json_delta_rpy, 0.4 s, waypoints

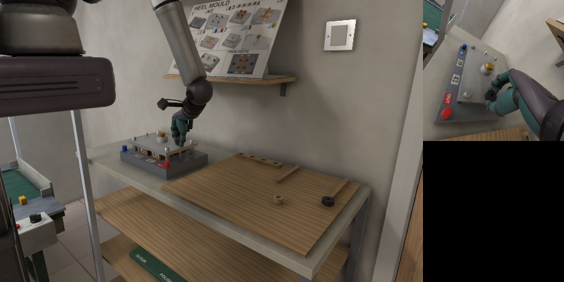R 446 232 108, 4 17 -98, 18 97 18, 24, tips 16 27 124, 24 65 125, 6 66 125, -10 40 63, -21 39 57. Base. Camera -9 -557 380, 58 76 -29, 80 -60 -1

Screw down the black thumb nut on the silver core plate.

{"arm": {"position": {"x": -1.8, "y": -0.1, "z": 0.3}, "rotation": {"roll": -0.3, "pitch": 0.3, "yaw": -47.1}, "grip": 0.09, "thumb": {"thumb_x": 0.9, "thumb_y": 22.8, "thumb_z": -7.2}, "index": {"index_x": -1.6, "index_y": -9.2, "index_z": -2.1}, "middle": {"middle_x": -0.6, "middle_y": -10.1, "middle_z": -3.8}, "ring": {"ring_x": 0.0, "ring_y": 0.1, "ring_z": -4.7}, "little": {"little_x": 0.0, "little_y": 0.6, "little_z": -2.8}}, "base": {"forward": 0.1, "left": 0.0, "turn_left": 0.0}}
